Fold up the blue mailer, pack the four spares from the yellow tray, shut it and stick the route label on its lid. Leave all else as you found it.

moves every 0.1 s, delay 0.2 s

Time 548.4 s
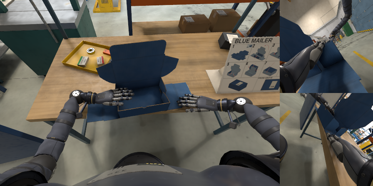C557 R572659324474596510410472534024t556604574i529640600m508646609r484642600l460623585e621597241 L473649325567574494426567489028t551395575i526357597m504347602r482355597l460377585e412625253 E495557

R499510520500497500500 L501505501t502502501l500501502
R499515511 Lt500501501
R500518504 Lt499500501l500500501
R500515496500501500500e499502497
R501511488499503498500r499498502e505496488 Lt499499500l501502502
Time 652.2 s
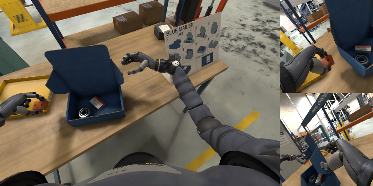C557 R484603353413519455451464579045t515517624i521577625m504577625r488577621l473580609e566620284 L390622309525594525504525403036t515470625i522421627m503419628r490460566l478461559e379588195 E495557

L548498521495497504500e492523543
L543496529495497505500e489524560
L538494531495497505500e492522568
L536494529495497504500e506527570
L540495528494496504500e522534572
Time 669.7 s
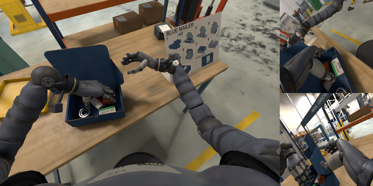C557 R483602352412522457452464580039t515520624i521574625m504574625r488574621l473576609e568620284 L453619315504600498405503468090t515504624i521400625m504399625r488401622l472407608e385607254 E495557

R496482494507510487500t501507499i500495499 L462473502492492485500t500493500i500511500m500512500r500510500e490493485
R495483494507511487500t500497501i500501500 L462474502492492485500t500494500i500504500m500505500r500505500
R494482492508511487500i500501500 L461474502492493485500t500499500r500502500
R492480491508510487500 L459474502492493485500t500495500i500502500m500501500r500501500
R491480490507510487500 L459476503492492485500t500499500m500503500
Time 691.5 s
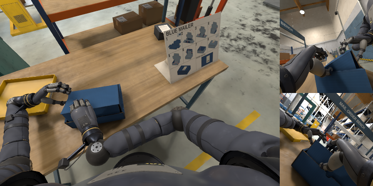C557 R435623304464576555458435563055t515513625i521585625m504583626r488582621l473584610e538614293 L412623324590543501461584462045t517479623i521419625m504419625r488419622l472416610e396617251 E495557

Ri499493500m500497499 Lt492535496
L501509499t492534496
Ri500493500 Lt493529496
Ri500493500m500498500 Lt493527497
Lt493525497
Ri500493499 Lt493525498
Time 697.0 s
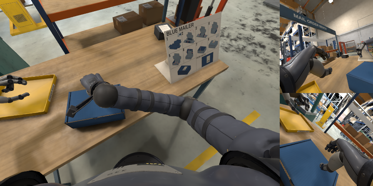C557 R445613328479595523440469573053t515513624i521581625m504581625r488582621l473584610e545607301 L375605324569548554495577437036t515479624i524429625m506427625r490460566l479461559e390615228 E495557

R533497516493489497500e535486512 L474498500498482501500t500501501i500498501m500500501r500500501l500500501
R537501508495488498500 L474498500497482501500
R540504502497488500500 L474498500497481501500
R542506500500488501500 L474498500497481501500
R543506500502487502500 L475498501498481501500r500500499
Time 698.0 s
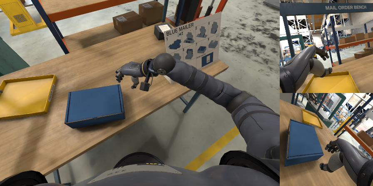C557 R485614337476597508412475541053t515513624i521581625m504581625r488582621l473584610e588597300 L344604326518557580539571441035t515478625i524428626m506428626r490460566l478461560e393615217 E495557

R541508497502487502500 L474498502497481501500
R541508498501487500500 L474497502497482501500
R540507500501487499500 L474498502498482501500
R528504501500490500500 L481499501498486500500
R511502501
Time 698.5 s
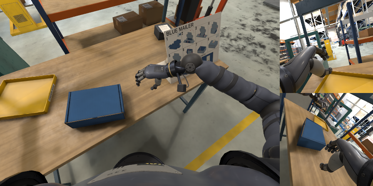C557 R507617336472596506406471518053t515513624i521581625m504581625r488582621l473584610e608590289 L329602327490561579556569454035t515478625i524428626m506428626r490460566l478461560e390613215 E495557

L498501500
R499500499
hold
B502500493
B507500477
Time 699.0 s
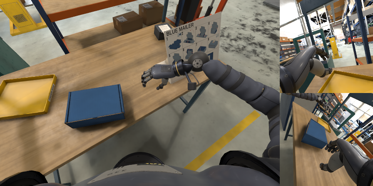C557 R513618336471596504405471512053t515513624i521581625m504581625r488582621l473584610e612588286 L325603327483562576560568458035t515478625i524428626m506428626r490460566l478461560e394617222 E495557

L501500502 B513500459
R502501502 L502500504 B515499451
R502501502 B513499456
B508500473
L500499496
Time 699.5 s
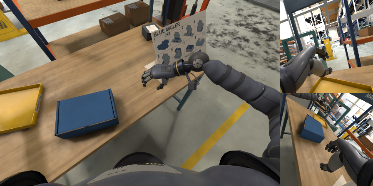C557 R513618336471596504405471512053t515513624i521581625m504581625r488582621l473584610e611588287 L325603328483562576560568458035t515478625i524428626m506428626r490460566l478461560e394617219 E495557

R497498497 L498500494 B501500499
B501500499
L499500501 B502500497
B502500494
B503500491
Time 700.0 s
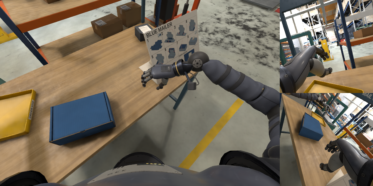C557 R512618336471596504405471512053t515513624i521581625m504581625r488582621l473584610e612588287 L325603327483562576560568458035t515478625i524428626m506428626r490460566l478461560e395617222 E495557

B503500490
B503500489
B504500487
B505500486
B505500485
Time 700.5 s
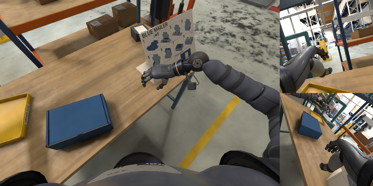C557 R512618336471596504405471512053t515513624i521581625m504581625r488582621l473584610e612588287 L325603327483562576560568458035t515478625i524428626m506428626r490460566l478461560e394617221 E495557

B505500484
B505500484
B505500483
B505500483
B506500482
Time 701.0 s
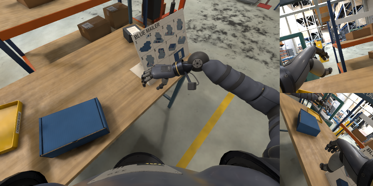C557 R512618336471596504405471512053t515513624i521581625m504581625r488582621l473584610e612588287 L325603327483562576560568458035t515478625i524428626m506428626r490460566l478461560e394617221 E495557

B506500483
B506500482
B505500483
B505500483
B505500484
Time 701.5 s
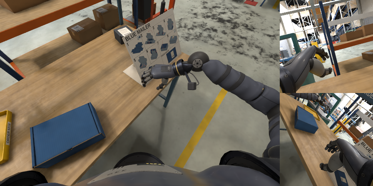C557 R512618336471596504405471512053t515513624i521581625m504581625r488582621l473584610e611588287 L325603327483562576560568458035t515478625i524428626m506428626r490460566l478461560e394617221 E495557

B505500484
B505500485
B505500487
B504500488
B503500489
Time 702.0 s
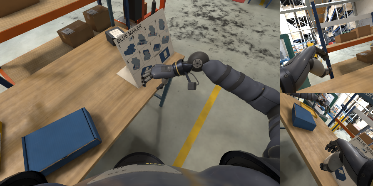C557 R512618336471596504405471512053t515513624i521581625m504581625r488582621l473584610e612588287 L325603327483562576560568458035t515478625i524428626m506428626r490460566l478461560e394617221 E495557

B503500490
B503500492
B502500494
B502500495
hold
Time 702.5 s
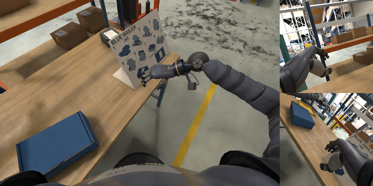C557 R512618336471596504405471512053t515513624i521581625m504581625r488582621l473584610e612588286 L325603327483562576560568458035t515478625i524428626m506428626r490460566l478461560e394617222 E495557

hold
B500500500
hold
B500500499
B501500498
B501500497
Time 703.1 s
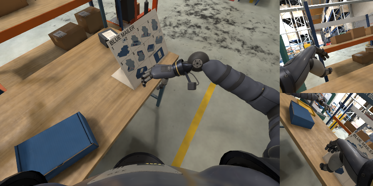C557 R512618336471596504405471512053t515513624i521581625m504581625r488582621l473584610e612588286 L325603327483562576560568458035t515478625i524428626m506428626r490460566l478461560e394617222 E495557

B501500497
B501500496
B501500495
B501500495
B502500495
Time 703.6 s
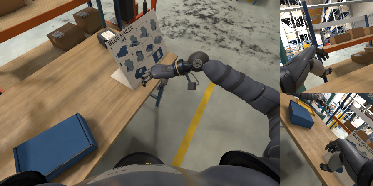C557 R512618336471596504405471512053t515513624i521581625m504581625r488582621l473584610e612588287 L325603327483562576560568458035t515478625i524428626m506428626r490460566l478461560e394617222 E495557

B502500494
B502500493
B502500493
B502500493
B502500493
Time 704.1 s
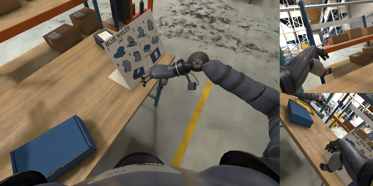C557 R512618336471596504405471512053t515513624i521581625m504581625r488582621l473584610e612588286 L325603327483562576560568458035t515478625i524428626m506428626r490460566l478461560e394617221 E495557

B503500493
B503500492
B503500491
B503500491
B503500492
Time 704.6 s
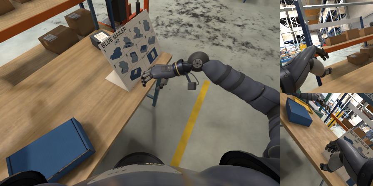C557 R512618336471596504405471512053t515513624i521581625m504581625r488582621l473584610e612588287 L325603327483562576560568458035t515478625i524428626m506428626r490460566l478461560e394617221 E495557

B502500492
B502500491
B503500490
B503500491
B503500491
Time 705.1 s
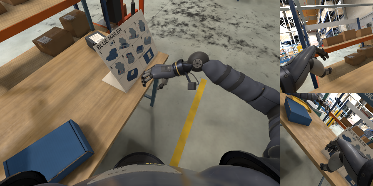C557 R512618336471596504405471512053t515513624i521581625m504581625r488582621l473584610e612588287 L325603327483562576560568458035t515478625i524428626m506428626r490460566l478461560e394617222 E495557

B503500491
B503500491
B503500492
B503500492
B503500492
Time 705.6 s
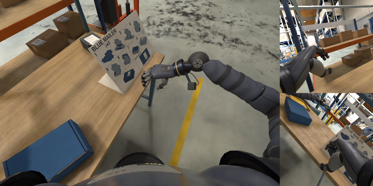C557 R512618336471596504405471512053t515513624i521581625m504581625r488582621l473584610e612588287 L325603327483562576560568458035t515478625i524428626m506428626r490460566l478461560e394617222 E495557

B502500492
B502500492
B502500492
B502500493
B502500494
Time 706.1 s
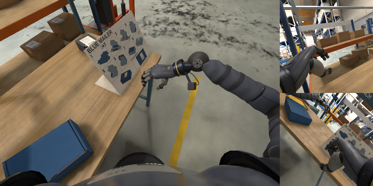C557 R512618336471596504405471512053t515513624i521581625m504581625r488582621l473584610e612588287 L325603327483562576560568458035t515478625i524428626m506428626r490460566l478461560e394617222 E495557

B502500494
B502500494
B502500495
B502500496
B501500496
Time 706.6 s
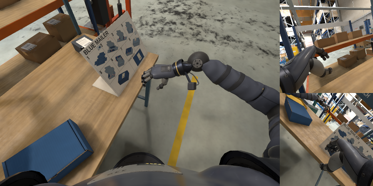C557 R512618336471596504405471512053t515513624i521581625m504581625r488582621l473584610e612588287 L325603327483562576560568458035t515478625i524428626m506428626r490460566l478461560e394617222 E495557

B501500496
B501500497
B501500498
B501500498
hold
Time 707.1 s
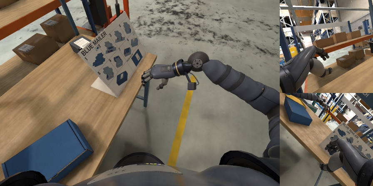C557 R512618336471596504405471512053t515513624i521581625m504581625r488582621l473584610e612588287 L325603327483562576560568458035t515478625i524428626m506428626r490460566l478461560e394617222 E495557

hold
B501500495
B506500482
L501500501 B511499465
R502502503 L502501505 B516499449
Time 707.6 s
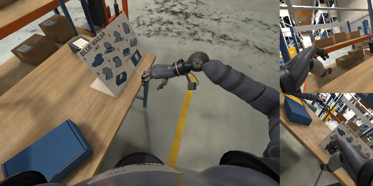C557 R512618336471596504405471512053t515513624i521581625m504581625r488582621l473584610e612588287 L325603327483562576560568458035t515478625i524428626m506428626r490460566l478461560e394617222 E495557

B519499439
B500500500
hold
hold
hold
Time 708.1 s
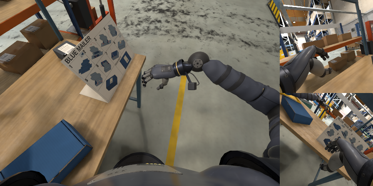C557 R513618336471596504405471512053t515513624i521581625m504581625r488582621l473584610e612588285 L325603327483562576560568458035t515478625i524428626m506428626r490460566l478461560e394617222 E495557

R501502503
hold
hold
hold
hold
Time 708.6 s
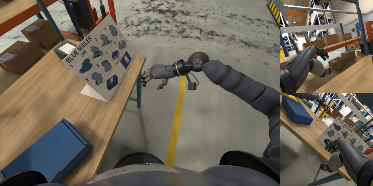C557 R512618336471596504405471512053t515513624i521581625m504581625r488582621l473584610e612588286 L325603327483562576560568458035t515478625i524428626m506428626r490460566l478461560e394617222 E495557

hold
hold
hold
hold
hold
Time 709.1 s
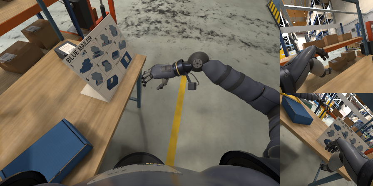C557 R512618336471596504405471512053t515513624i521581625m504581625r488582621l473584610e612588286 L325603328483562576560568458035t515478625i524428626m506428626r490460566l478461560e394617222 E495557

hold
hold
L500499500
L501497501501501502500
L503492502503504505500e489489487
L506490503504506507500e482481478
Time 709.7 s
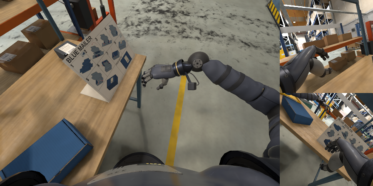C557 R512618336471596504405471512053t515513624i521581625m504581625r488582621l473584610e612588286 L325602328483562577559568458035t515478625i524428626m506428626r490460566l478461560e394617222 E495557

L508488503505506508500e477474474
L509490504505506508500
L509493504505506507500
L508499503504504506500
L506505501503502504500e474457485
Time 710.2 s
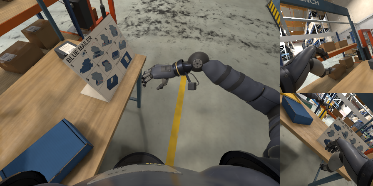C557 R513618336471596504405471512053t515513624i521581625m504581625r488582621l473584610e612588286 L329597330483553583545579458035t515478625i524428626m506428626r490460566l478461560e385607212 E495557

L503509500502500502500e475456490
L500511498501498501500e480463496
L498510497500497500500e486473500
L498508498499497500500e491482501
L499504499e496491500
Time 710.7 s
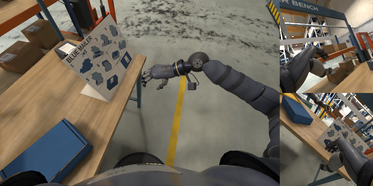C557 R513618336471596504405471512053t515513624i521581625m504581625r488582621l473584610e612588286 L331600330481549585540583461035t515478625i524428626m506428626r490460566l478461560e372585205 E495557

hold
L500500500
hold
hold
B502500497
B507500484
